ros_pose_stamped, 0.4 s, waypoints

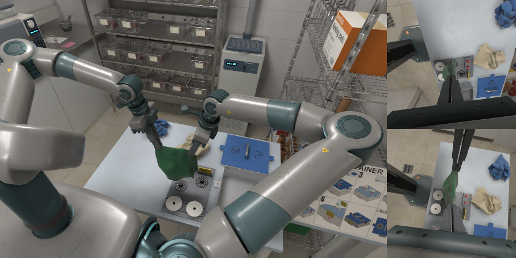R 490 -140 278, 1 30 -96, 100 2 1, 4. L 485 -2 278, 0 -29 -96, 100 1 -1, 4. Base. Camera -52 -285 912, 71 19 -68, 27 -96 2
right_pose: {position: {x: 0.4899, y: -0.1398, z: 0.2784}, orientation: {x: -0.693, y: -0.705, z: -0.109, w: 0.103}}
right_gripper: {position: 0.0036}
left_pose: {position: {x: 0.4851, y: -0.0019, z: 0.2785}, orientation: {x: 0.695, y: 0.704, z: -0.106, w: 0.101}}
left_gripper: {position: 0.0036}
base: {forward: 0.0000, left: 0.0000, turn_left: 0.000}

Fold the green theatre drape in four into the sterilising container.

right_pose: {position: {x: 0.4806, y: -0.2250, z: 0.2804}, orientation: {x: -0.693, y: -0.706, z: -0.106, w: 0.102}}
right_gripper: {position: 0.0037}
left_pose: {position: {x: 0.4757, y: -0.0877, z: 0.2801}, orientation: {x: 0.695, y: 0.704, z: -0.107, w: 0.104}}
base: {forward: 0.0000, left: -0.0002, turn_left: 0.000}
